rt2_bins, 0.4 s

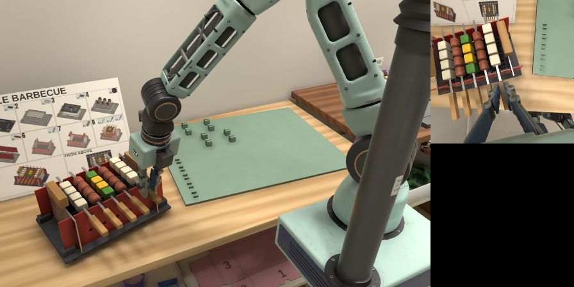R 373 356 987, 29 8 -95, 27 -96 1, 13. Base. Camera -366 534 1575, 76 -37 -53, -43 -90 1

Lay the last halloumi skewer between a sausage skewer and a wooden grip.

0 128 128 118 128 128 128 255 128 128 128
